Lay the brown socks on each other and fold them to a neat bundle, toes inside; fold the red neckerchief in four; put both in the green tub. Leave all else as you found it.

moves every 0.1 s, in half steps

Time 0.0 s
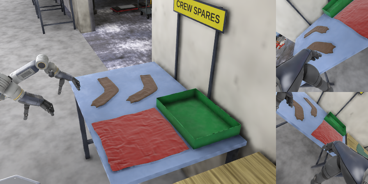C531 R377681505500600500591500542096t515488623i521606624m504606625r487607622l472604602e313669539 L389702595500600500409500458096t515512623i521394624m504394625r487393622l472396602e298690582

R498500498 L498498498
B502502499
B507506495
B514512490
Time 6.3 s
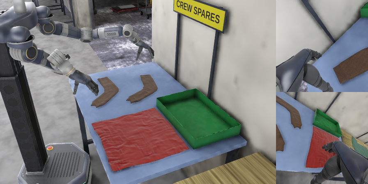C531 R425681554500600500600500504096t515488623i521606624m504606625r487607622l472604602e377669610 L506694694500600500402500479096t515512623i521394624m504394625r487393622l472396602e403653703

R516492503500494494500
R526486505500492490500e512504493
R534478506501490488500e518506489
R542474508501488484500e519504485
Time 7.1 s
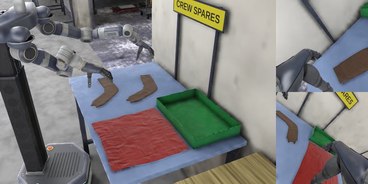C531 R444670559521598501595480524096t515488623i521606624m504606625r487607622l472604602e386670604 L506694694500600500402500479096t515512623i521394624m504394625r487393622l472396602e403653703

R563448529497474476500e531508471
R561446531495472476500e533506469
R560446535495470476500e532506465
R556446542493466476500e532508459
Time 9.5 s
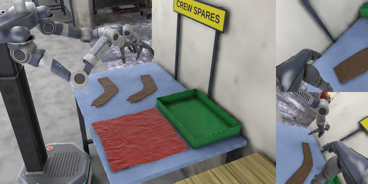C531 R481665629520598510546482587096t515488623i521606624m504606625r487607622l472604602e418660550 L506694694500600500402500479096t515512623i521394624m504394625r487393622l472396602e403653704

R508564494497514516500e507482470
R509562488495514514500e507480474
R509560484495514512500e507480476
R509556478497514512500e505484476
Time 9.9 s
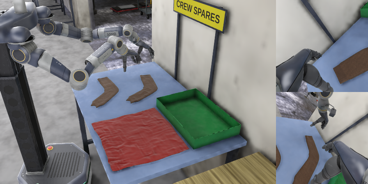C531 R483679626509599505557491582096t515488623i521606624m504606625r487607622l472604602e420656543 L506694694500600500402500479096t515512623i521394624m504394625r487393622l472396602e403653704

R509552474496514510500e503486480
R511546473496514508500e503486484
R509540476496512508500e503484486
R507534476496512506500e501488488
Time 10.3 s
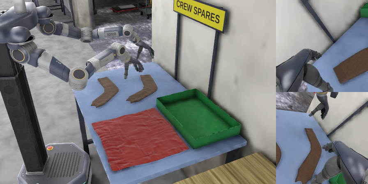C531 R485690621503600502566497575096t515488623i521606624m504606625r487607622l472604602e421653539 L506694694500600500402500479096t515512623i521394624m504394625r487393622l472396602e403653704

R505526478498510504500e502492492
R503520482498508504500e502494494
R501514486e502496498
R500508492498502500500e502496500
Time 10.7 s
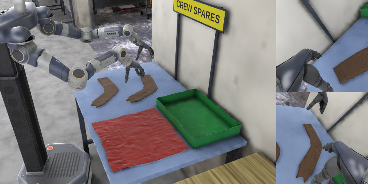C531 R486694617500600500569500572096t515488623i521606624m504606625r487607622l472604602e421652537 L506694694500600500402500479096t515512623i521394624m504394625r487393622l472396602e403653704

R498502496500502500500
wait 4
R496498498
hold
R496498498
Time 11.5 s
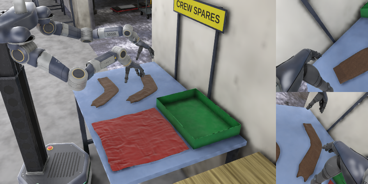C531 R486694617500600500570500571096t515488623i521606624m504606625r487607622l472604602e420652536 L506694694500600500402500479096t515512623i521394624m504394625r487393622l472396602e403653704

hold
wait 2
R498506498e502508504 L498508498e504506498
R498522498e502524504 L498524498e504522498
R498538498e500538504 L498538500e504536496
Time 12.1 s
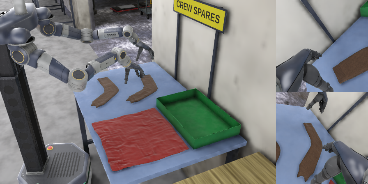C531 R486697617500600500570500571096t515488623i521606624m504606625r487607622l472604602e420654536 L506697694500600500402500479096t515512623i521394624m504394625r487393622l472396602e403655704

R498546498e500544504 L498544498e504540496
R498544500e500542504 L498542498e504542496
R498536498e502538504 L496534498e504538498
R498520498e502526504 L496518498e504526498
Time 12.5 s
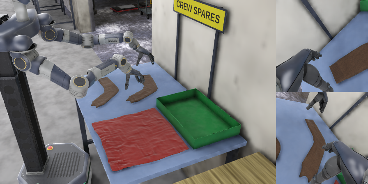C531 R486707617500600500570500572096t515488623i521606624m504606625r487607622l472604602e420664536 L506707694500600500402500479096t515512623i521394624m504394625r487393622l472396602e403665704

hold
hold
hold
hold
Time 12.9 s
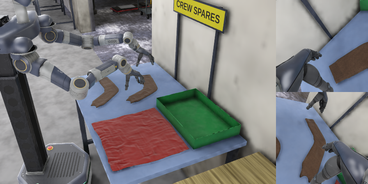C531 R486707617500600500570500571096t515488623i521606624m504606625r487607622l472604602e420665536 L506707694500600500402500479096t515512623i521394624m504394625r487393622l472396602e403666704

hold
R496512498t500508501i500492501m500492500r500492500l500494503 L498512496t500492501i500508501m500508500r500509500l500506503
R496524496t500512501i500488501m500488500r500488500l500491505 L498526494t500489501i500512501m500512500r500512500l500509505
R496530492t500512501i500487501m500488500r500488500 L498530494t500488501i500513501m500512500r500512500
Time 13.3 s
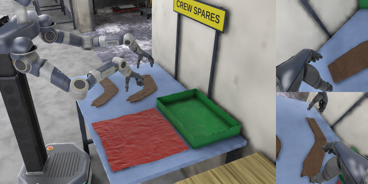C531 R486711617500600500570500572085t515497624i521596626m504597625r488597622l472598606e420666536 L506711693500600500402500479085t515503624i521404626m504403625r488403622l472402606e403667703

R496530492t500512500i500489500m500488500r500488500l501494503 L498528494t500488500i500511500m500512500r500512500l501506503
R496530494t500512500i500488500m500488500r500488500l501492503 L496528494t500488500i500512500m500512500r500512500l501508503
R496530494500502500500t500513500i500489500m500488500r500488500l501490502 L496530494500502500500t500487500i500511500m500512500r500512500l501510502
R496528494t500513500i500489500m500488500r500488500l500490501 L496530494t500487500i500511500m500512500r500512500l500510501
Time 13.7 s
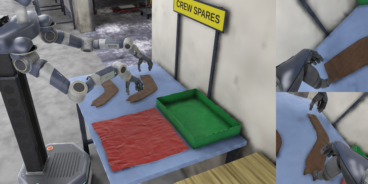C531 R485718615500600500571500571056t515511624i521582626m504583625r488583622l473587609e418670536 L506718692500600500402500480056t515489624i521418626m504417625r488417622l473413609e402670701

R496528494t500511500i500488500m500488500r500488500l500488500 L498528492t500489500i500512500m500512500r500512500l500512500
R496530496t500510500i500488500m500488500r500488500l500488500 L498528494t500490500i500512500m500512500r500512500l500512500
R496530496t500509500i500494500m500493500r500495500l500488500 L498528496t500491500i500506500m500507500r500505500l500512500
R496528498t500502500i500495500m500495500r500495500l500495500e498506504 L498528498t500496500i500505500m500505500r500505500l500505500
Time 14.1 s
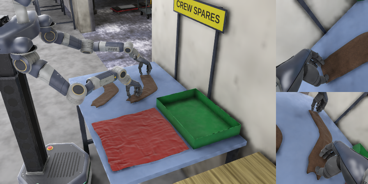C531 R485725615500600500571500571032t515523624i521570626m504571625r488571622l473573609e416673536 L506725691500600500402500480032t515477625i521430626m504429625r488429622l473427609e402672700

R498526498t500503500m500496500r500497500l500496500 L496526498t500497500m500503500r500503500l500504500
R498524500m500499500 L498524498m500501500
R498522500t501513497i500493498m500497499r500498500 L498520498t501488497i500507498m500504499r500507500l500507500
R498512498t500503499i500497499r500497500l500496500 L498510498t500498500i500502500m500501500r500504500l500504500
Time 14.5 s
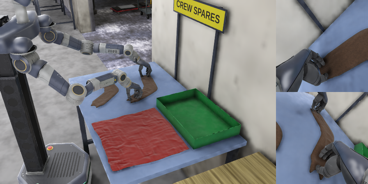C531 R485729615501600501571499571022t515529623i521565625m504567625r488568622l473570609e415674537 L506729691501600500402501480022t515471623i521435625m504433625r488434622l473432609e402674698

Rt501507498i500495499m500498499r500493500l500493500 L496510500t500494499i500504500m500502500r500506500l500506500
Rt501507498i500495499m500497499 Lt500493498i500505499m500502499
Rt500507499i500496500m500498500 Lt500494499i500504499m500502500r500504500l500504500
Rt500504500 Lt500498499i500502499l500503500
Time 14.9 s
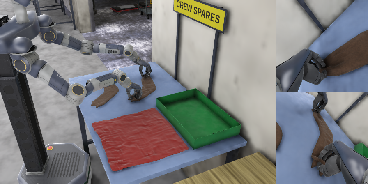C531 R485729615501600501570499571011t516536622i521560624m504564624r488562622l473564609e415675537 L506729691501600500402501480012t516465622i521440624m504436624r488439622l472437609e402674698

Rt500499501r500498500l500498500 Lt500503501i500499501
Rt500497501m500499501r500497500l500497500 Lt500504501r500501500
Rt500496501 Lt500504501i500498501r500501500
Ri500501501r500498500l500498500 Lt500503501m500500501l500501500
Lr500501500
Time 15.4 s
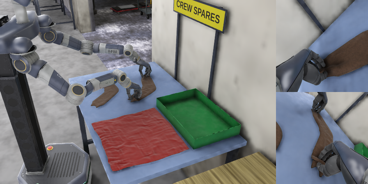C531 R485729615501600501570499571013t516533623i521560624m504563624r488558622l472560609e415675537 L506729691501600500402501480015t515469623i521439624m504436624r488441622l472439609e402674698

Rt499498501r500499500l500499500
Rt500506499i500496500m500498500 Lt500493499i500503500m500502500
Rt501517495i500491498m500495499r500499500l500499500 Lt501483495i500508498m500504499r500501500
Rt503525490i499486495m500492498r500499500l500499500 Lt503474490i499513496m500507498l500501500
Rt502521491i499488495m500492498r500497500l500498500 Li499512496m500507498r500502500l500502500
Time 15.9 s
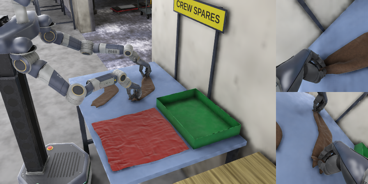C531 R485729615501600501570499571002t516541621i521556624m504559624r488558622l472559609e415675537 L506729691501600500402501480003t516460621i521444624m504439624r488442622l472439609e402674698

R496492496l500497500 L494490500r500502500l500503500
R496470496t502518492i500488496r500497500 L496468500t502483492i500512496m500505499r500503500e503486512
R498442498t503519491i500487495m500495498l500498500 L498442500t502482492i500513495m500505499r500503500l500503500e505476516
R498424498i500486495r500498500l500498500 L496424498e507472516
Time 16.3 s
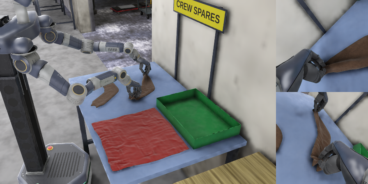C531 R485725615500600500571500571000t516543621i521557624m504555623r488554622l472557609e416673536 L506725691500600500402500480000t516458621i521443624m504443623r488444622l472442609e402672700

R496428500t503518492i499485495m500495499r500498500l500498500 L496426498t502481492i499514495m500506498r500502500l500502500
R496446500 L496444498i499515495r500502500l500502500
R498468498t502519491i498484494m501495499r500498500l500498500 L498468500t502481491m501506498
Rt503521490i498483493m501495498r500498500l500498500 Lt502480491i499516494m501507498r500502500l500502500
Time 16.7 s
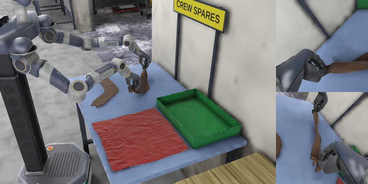C531 R484711615500600500571500571000t516543621i521556625m504553624r488552622l472554609e418668535 L506711691500600500402500480000t516458622i521443625m504444624r488447622l472445609e403668703

Rr500498500l500498500
Rt503521490 L498498498t502478490i499516493r500502500
Rm500494498r500499500 Li499517493m500507497l501501500
Rl501499500
Lr500501500l500501500
Ri501482493r500499500 Li501518493l500501500
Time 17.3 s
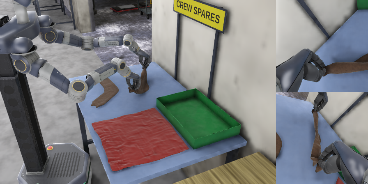C531 R484711615500600500571500571000t514543622i519556625m503553624r488550622l473552609e419668535 L506711691500600500402500480000t515458622i519443625m503445625r488449622l473447609e403668703

Rt504522490 Lt504477489
Lm501508497
Rm501494497l500499500 Lr500501500l500501500
Ri498481492r500499500
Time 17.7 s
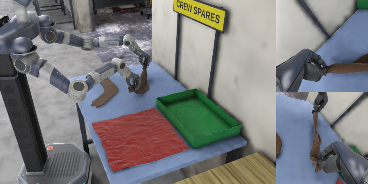C531 R485711615500600500571500571000t516544622i521556626m504552624r488549622l473551609e418668535 L506711691500600500402500480000t517457622i524444626m504447624r488450622l472448609e403668703

Rt503522489m501494497
hold
Li496518493
hold
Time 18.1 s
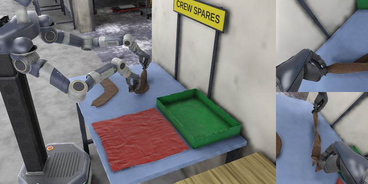C531 R485711615500600500571500571000t515544622i516557626m504552624r488548622l473551609e418668535 L506711691500600500402500480000t517457622i523444626m504447624r488451622l472449609e403668703

hold
Lt502476489i499519492m501506497l500501500
Lr500501500
hold
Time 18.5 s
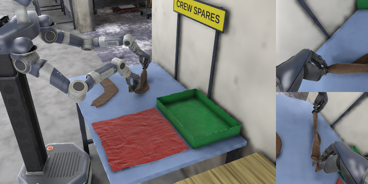C531 R485711615500600500571500571000t515544622i517557626m504552624r488548622l473551609e418668535 L506711691500600500402500480000t518457623i527445626m505447624r488451622l472449609e403668703

Lt501476488
Lm500507497
R494498498 L490498498i492517493
R482498495500496500500 L470496495500496500500l500501500
